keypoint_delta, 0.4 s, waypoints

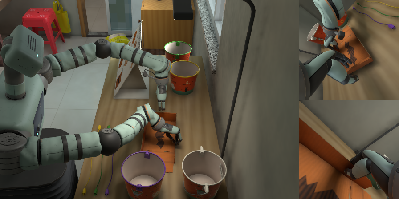R 113 1013 958, 21 98 -4, 95 -22 -22, 0, tips 11 35 102, 18 42 105, 1 45 105. L 47 951 1142, -3 97 24, -14 -24 96, 36, tips 13 -15 104, 18 -65 106, 3 -63 105. Base. Camera 1041, 0 63 78, 100 0 0

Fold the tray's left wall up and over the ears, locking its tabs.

R498498545502499502502499504t506527486i497478488m503490495 L517481519475504485500500501t500500500i500502500m500499500 B500500500
